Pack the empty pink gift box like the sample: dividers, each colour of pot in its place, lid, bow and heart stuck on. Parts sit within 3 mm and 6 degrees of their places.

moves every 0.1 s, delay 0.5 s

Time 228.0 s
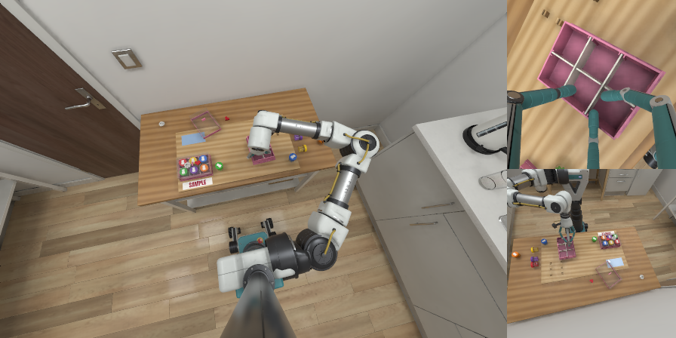C570 R501702352498594534524534409036t500468699i516514697m484513697e591635322

R469504473500499501500
R474503477
R480502482500499501500
R488501489500499500500
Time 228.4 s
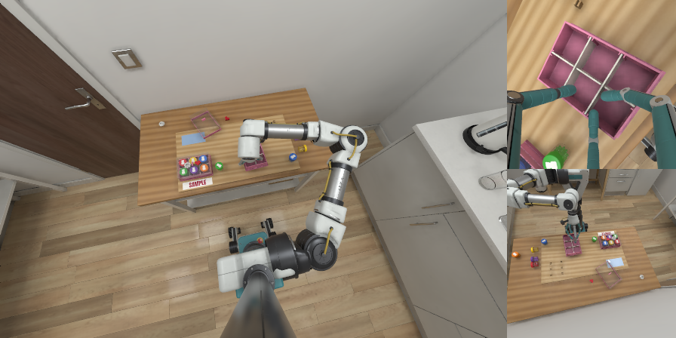C570 R491703343497594534526534409036t500468699i516514697m484513697e581634326

R493500494
R497499497e500499500
Re502497499
hold
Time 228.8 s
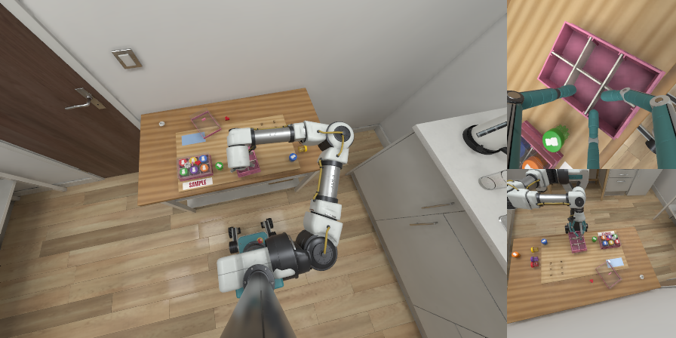C570 R482705335496594534526534410036t500468699i516514697m484513697e571634329

hold
hold
hold
hold
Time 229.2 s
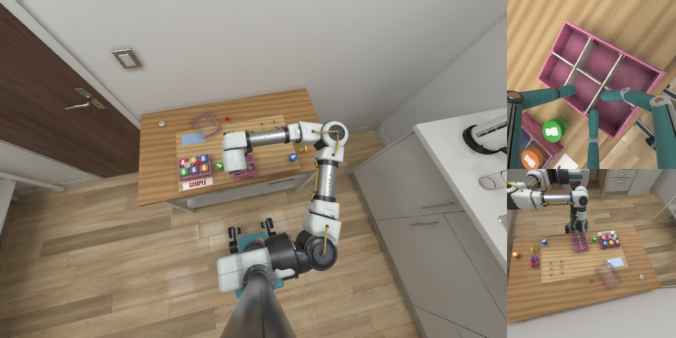C570 R479706333496594534527534410036t500468699i516514697m484513697e568634330

hold
hold
hold
hold
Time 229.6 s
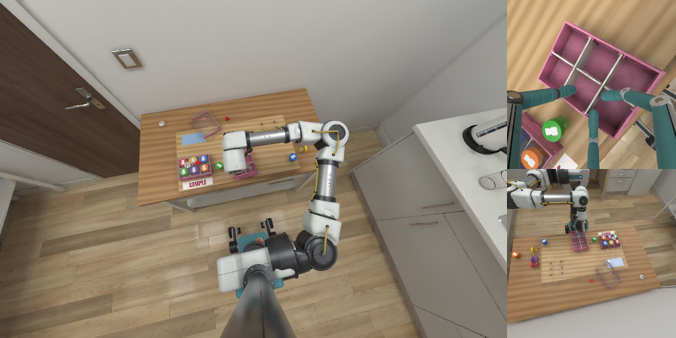C570 R479706333496594534527534410036t500468699i516514697m484513697e568633330

hold
hold
hold
hold
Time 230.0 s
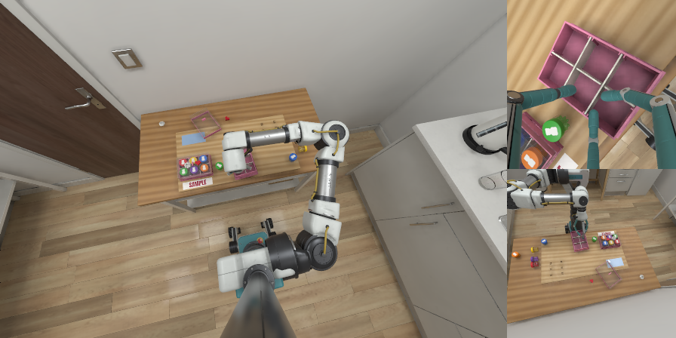C570 R479706333496594534527534410036t500468699i516514697m484513697e568633330

hold
hold
hold
hold
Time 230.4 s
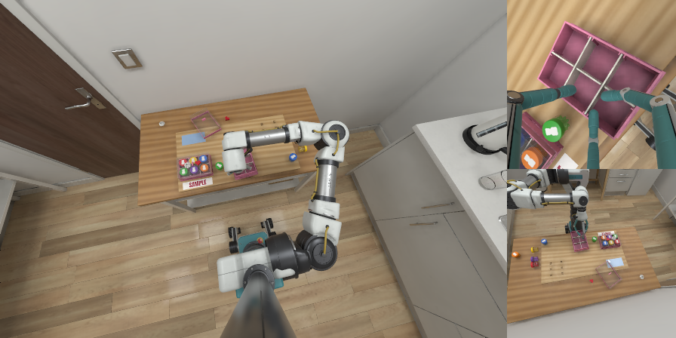C570 R479706333496594534527534410036t500468699i516514697m484513697e568633330

hold
hold
hold
hold
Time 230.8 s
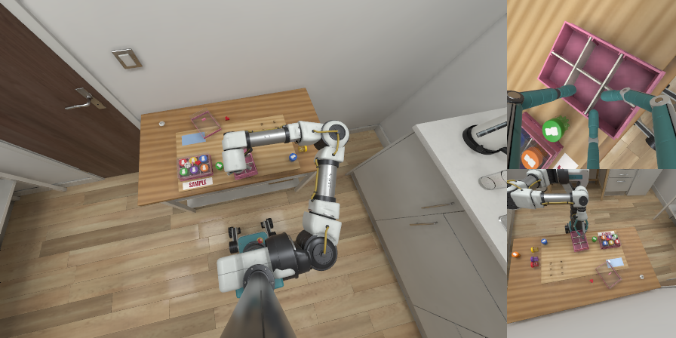C570 R479706333496594534527534410036t500468699i516514697m484513697e568633330

hold
hold
hold
hold
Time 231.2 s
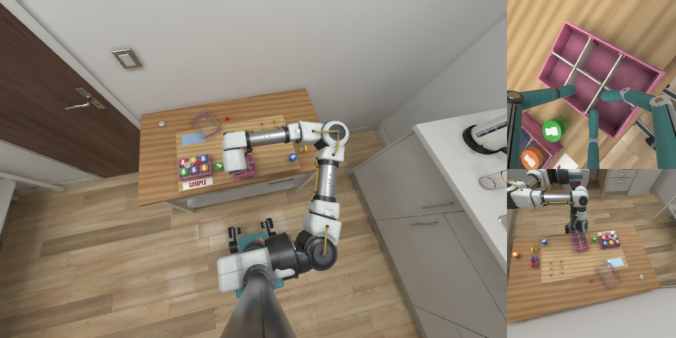C570 R479706333496594534527534410036t500468699i516514697m484513697e568633330

hold
hold
hold
R499503498502500501500
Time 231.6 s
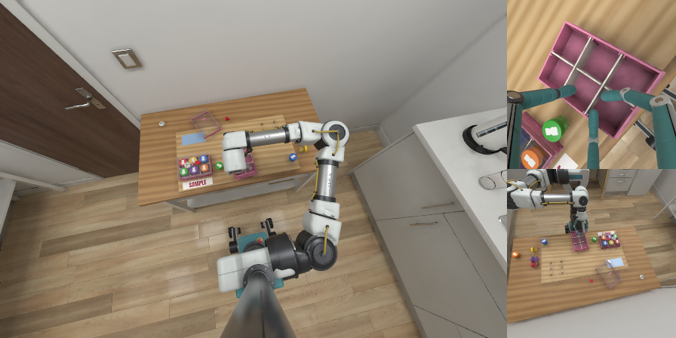C570 R479706333496594534527534410036t500468699i516514697m484513697e568633330

R500508497504500501500
R500513497505500502500
R500514497506500502500
R500515498
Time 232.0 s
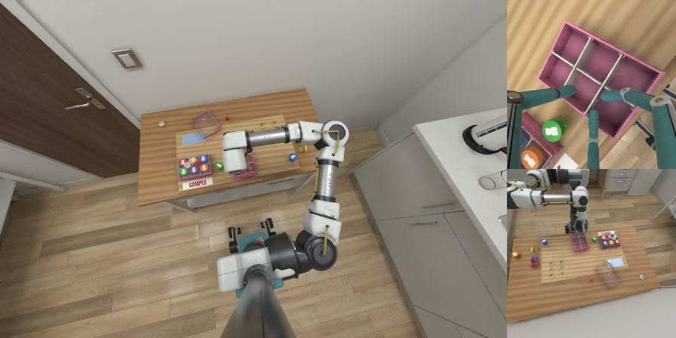C570 R479706333496594534527534410036t500468699i516514697m484513697e568633330

R500513498
R499509498
R499504498501500500500
hold
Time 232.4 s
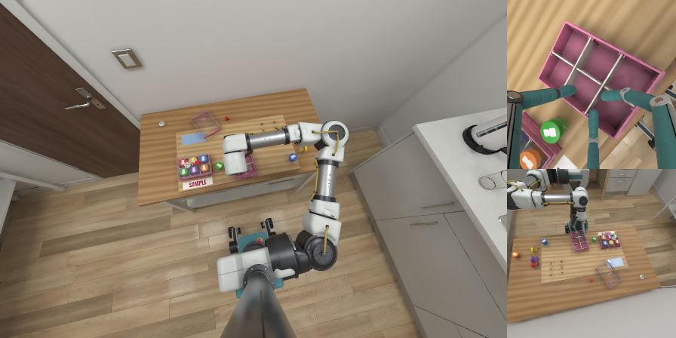C570 R479707333495593536527536411036t500468699i516514697m484513697e568634330

Rm437500499
hold
hold
hold
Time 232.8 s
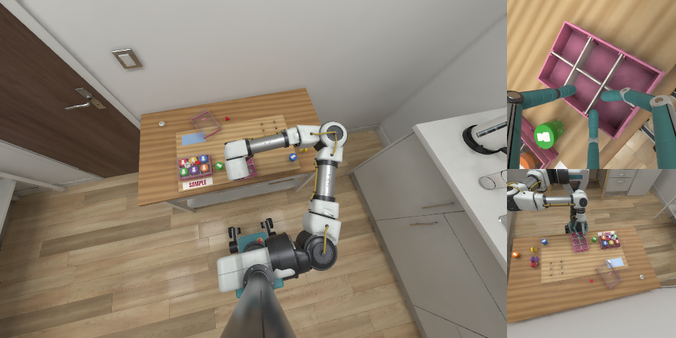C570 R479712333493592540526540412036t500468699i516514697m484513697e568636330

hold
R499500500
hold
hold
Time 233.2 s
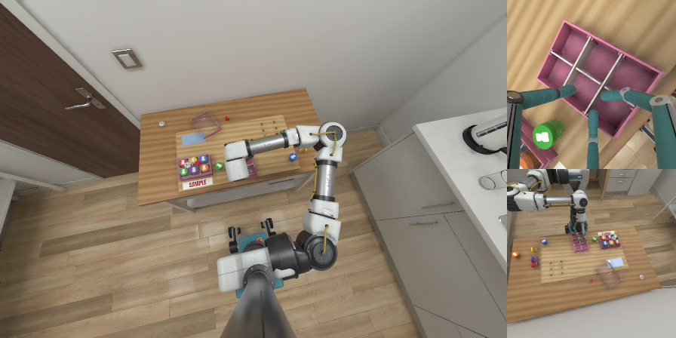C570 R479712333493591540526541412036t500468699i516513697m484512697e567636330

hold
hold
Rt500504500i524496505m476497505
Rt500509500i508497503m492498503
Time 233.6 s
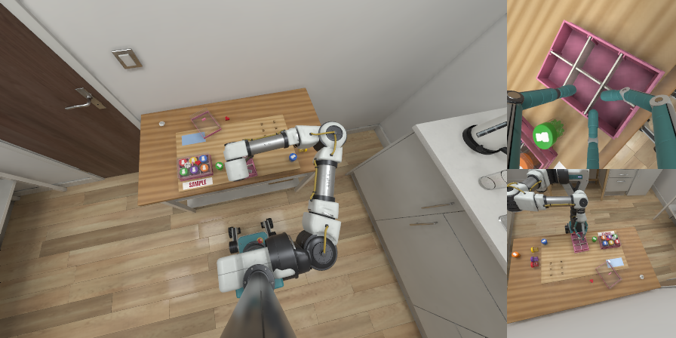C570 R479712333493591540526541412036t500468699i516513697m484512697e567636330

Rt500512500i502500503m498500503
Rt500501500i501501501m498502502
Rt500504499i493497499m506498499
Rt500509497i487493496m513494496
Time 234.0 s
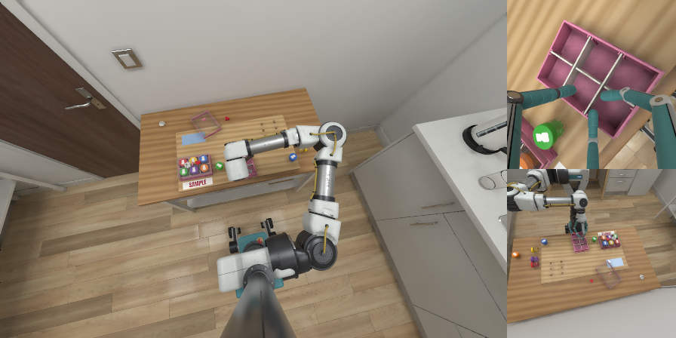C569 R479712333493591540526540412035t500468699i516513697m484512697e567636330

Rt500515496i483490494m518491494
Rt500511497i488493495m513493495
Rt500496503i510507504m490506504
Rm489508504
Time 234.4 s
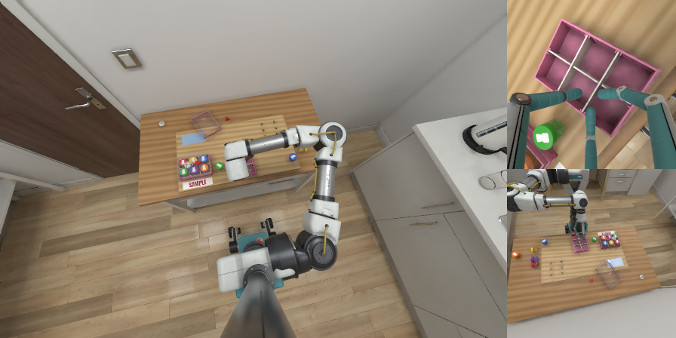C569 R479713333493591540526541412025t500478699i516508699m484508699e567636330

hold
hold
hold
Ri501500500
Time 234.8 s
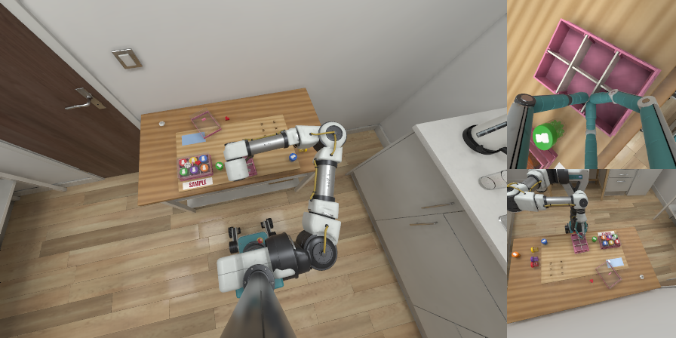C570 R479713333493591540526541412001t500488696i505501696m496502695e567636330

R500498499m499501501
R500495499m498501501
R500490499
R499484499m499500500
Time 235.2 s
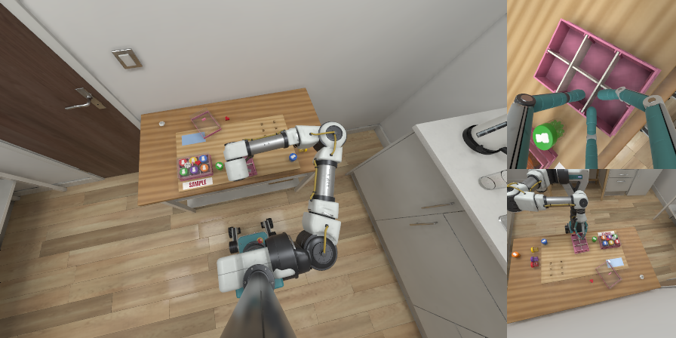C570 R479713333493591540526541412021t500483700i514509700m486508699e567636330

R499480499
R499481499m501500500
R499485498
R499490498
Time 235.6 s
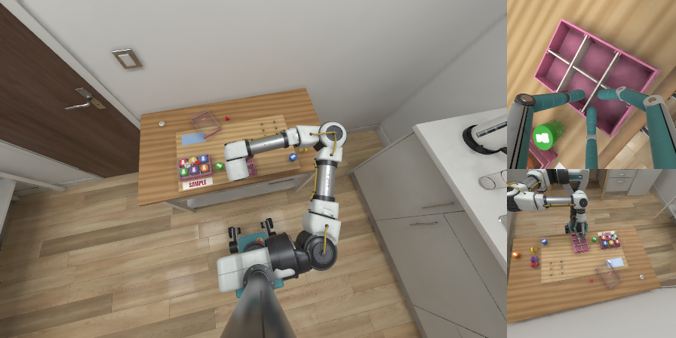C570 R479713333493591540526541412022t500482700i515509700m485509700e568636330

hold
hold
hold
hold
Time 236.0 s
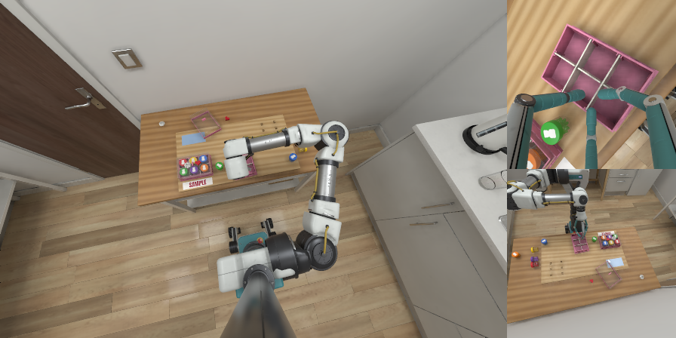C570 R479708333493591540526541412023t500482700i515509700m484509700e568634330

R505499500499500500500t500497500i503502500m497501500
R512498501497500500500t500491500i508505500m492504500
R524497503495499499500t500486500i512507500m488507500
R535495505492499499500
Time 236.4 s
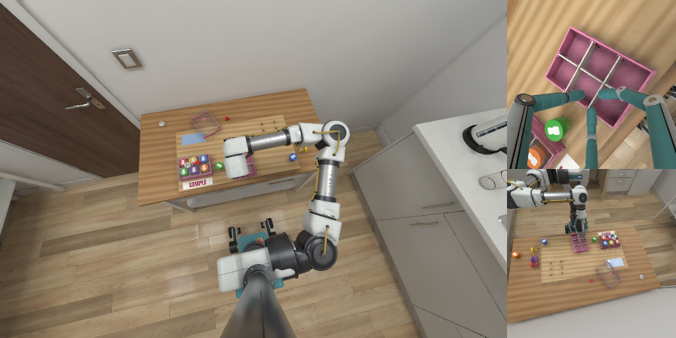C570 R479705333493591540526541412022t500482700i515509700m485509700e568633329

R547494507490499499500e558509482
R557493508487499499500e566509475
R563493509487499498500
R566492509488499498500
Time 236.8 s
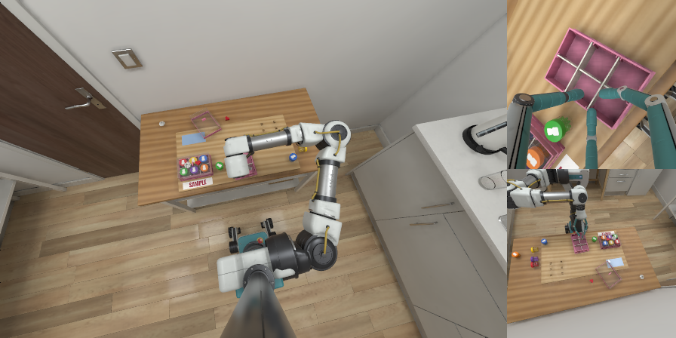C570 R480705333493592539526540412029t500479700i518511700m482511700e570633329

R566493508490498498500
R566493508492499498500
R566493507494499497500
R566493507495499496500
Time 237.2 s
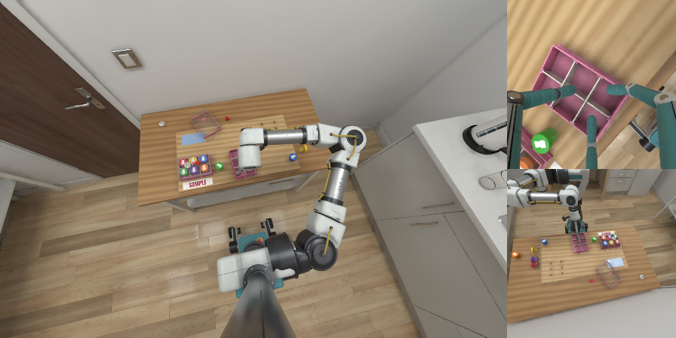C570 R491704334494595532527532409051t500468700i528516700m473516700e585635325

R565493507
R561493506498499496500e540507460
R554494505499499497500e533504463
R545495503e526503468
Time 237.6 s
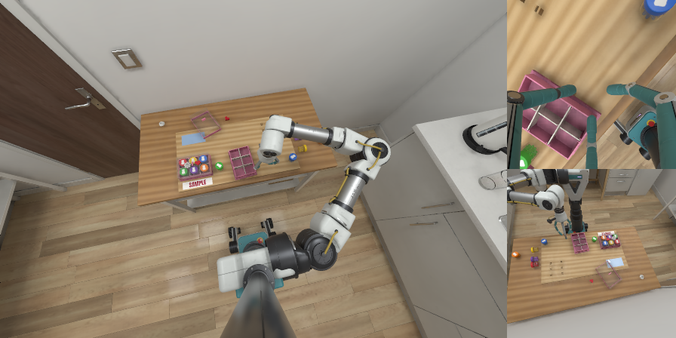C570 R513702337495598519529519406051t500468700i528516700m472516700e605639314

R533496502e518504476
R523497502500500498500e514506483
R513497501
R506498500
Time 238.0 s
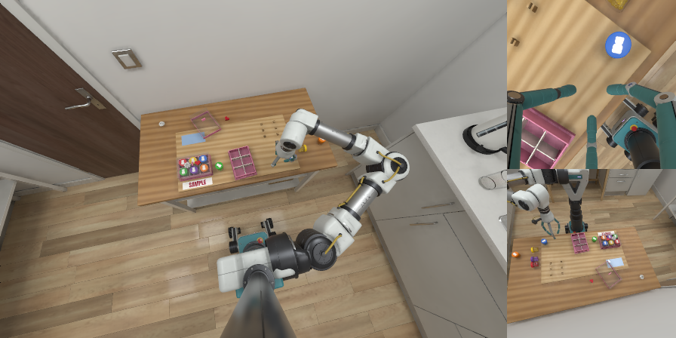C570 R534701339498599514531514406051t500468700i528516700m472516700e619642302

hold
hold
hold
R501503503498500500500
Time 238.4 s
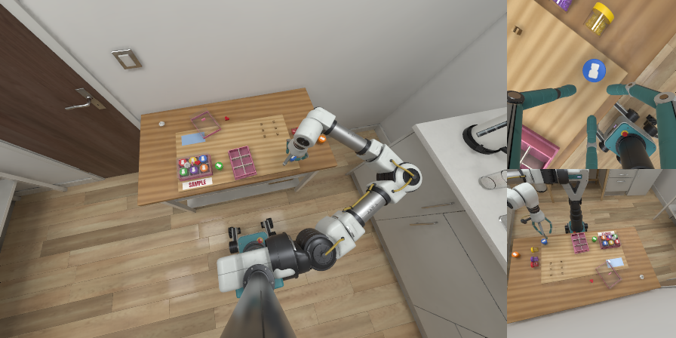C569 R546700341500599514532513406051t500468700i528516700m472516700e625643294

R504507508495500500500
R508513516492500500500
R510517521490500500500
R510521520491500501500
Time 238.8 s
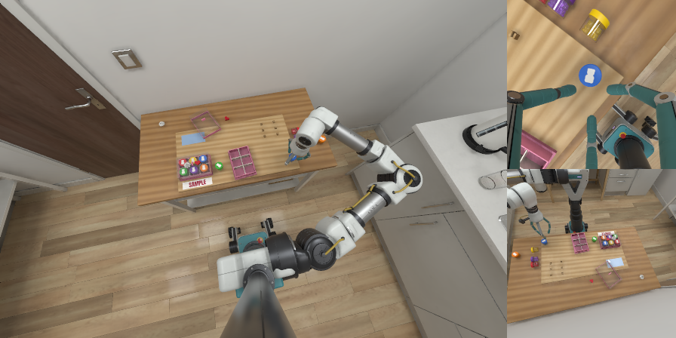C569 R548700341501599514532513406051t500468700i528516700m472516700e626643294

R507523515493500501500
R505522508496500500500
R502518503
R500512500
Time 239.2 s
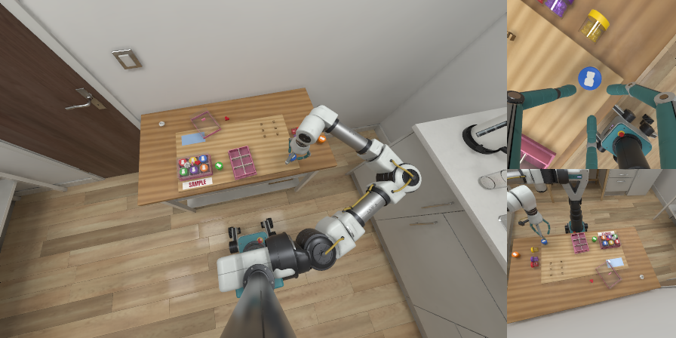C569 R549701343501599511532510406051t500468700i528516700m472516700e625644295

hold
hold
R499499499
hold
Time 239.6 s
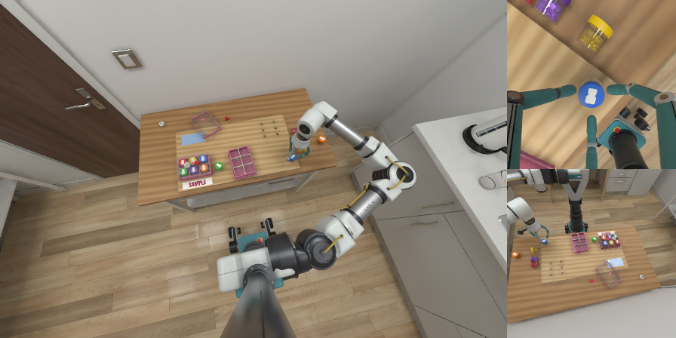C570 R552709348500600500532500405051t500468700i528516700m472516700e624647297

hold
hold
hold
R499498499
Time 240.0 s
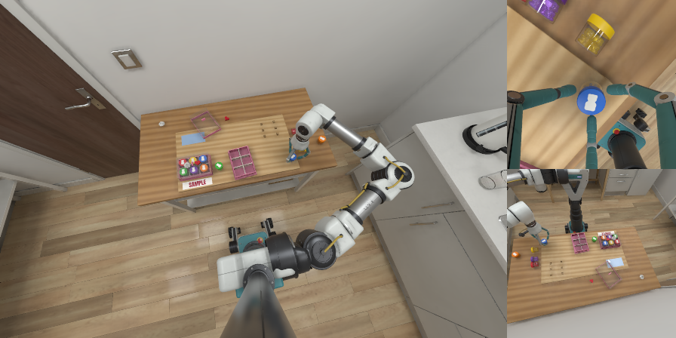C570 R552712348500600500532500405051t500468700i528516700m472516700e624647297

hold
hold
R499497498t500506500i495497500m505497500
hold
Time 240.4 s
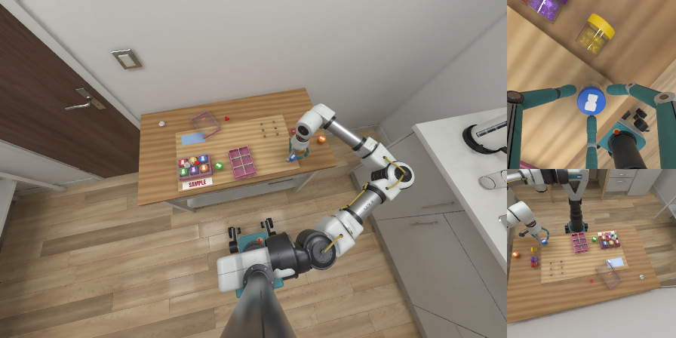C570 R552712348500600500532500405051t500468700i528516700m472516700e624647297

Rt500506500i495497500m505497500
R499499499t500506500i495497500m505497500
Rt500506500i495497500m505497500
Rt500502499i498499499m503498499
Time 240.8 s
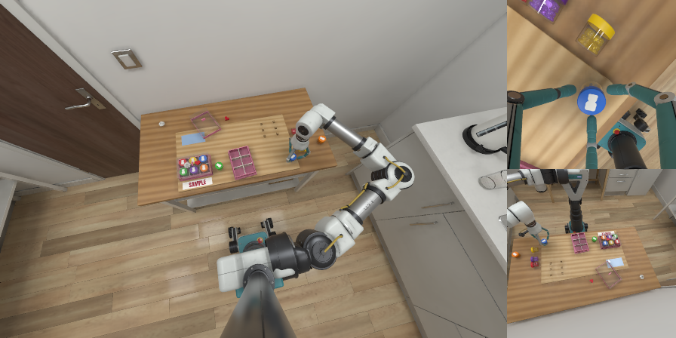C570 R552712348500600500532500405051t500468700i528516700m472516700e624647297

Rt500505498i492495497m508495497
Rt500509497i487492495m513492495
Rt500512497i485491495m515491495
hold
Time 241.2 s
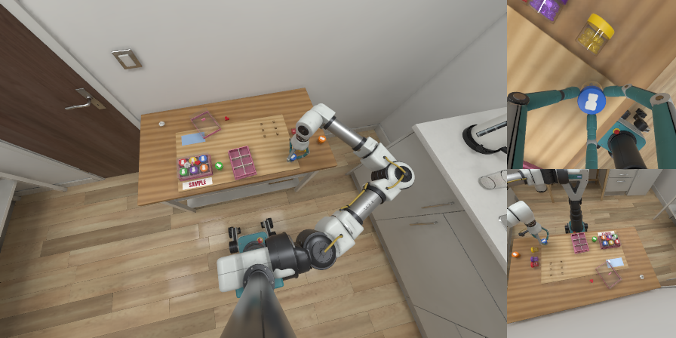C570 R552712348500600500532500405039t500475700i523513700m478513700e624647297

R499497498
R499492498
R497484498
R488475495502501501500
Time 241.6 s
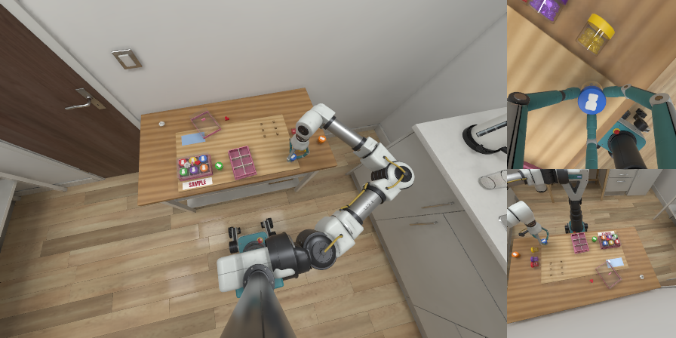C570 R552712348500600500532500405036t500476699i522512699m479512700e624647297

R475469492503503501500e494489507
R458468486506506502500e488486513
R444470482508509503500e480483520
R434476479508511503500e474484526
